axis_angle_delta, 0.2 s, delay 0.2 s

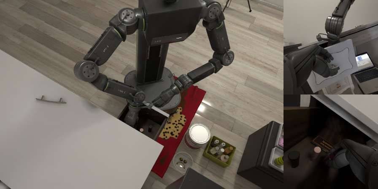R 440 -258 63, 15 13 -98, 71 -70 1, 12, tips 13 27 105, 18 51 105, 4 52 106, -10 46 103, -23 47 92. L 332 -111 114, -7 -63 -77, -61 64 -47, 28, tips 13 -19 104, 18 -60 105, 3 -60 105, -10 -60 102, -23 -62 92. Camera 828 -358 1131, -47 15 -87, 24 97 4

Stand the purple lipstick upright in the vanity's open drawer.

right position: 0.1 -0.1 -0.6; rotation: 0.18 -0.94 0.28 0.1; gripper: 1.5; thumb: 0.0 -0.1 0.0; index: 0.0 0.2 0.0; middle: 0.0 0.2 0.0; ring: 0.0 0.2 0.0; little: 0.0 0.2 0.0
left position: 0.0 0.0 0.0; gripper: 2.8; thumb: 0.0 0.0 0.0; index: 0.0 0.0 0.0; middle: 0.0 0.0 0.0; little: 0.0 -0.1 0.0
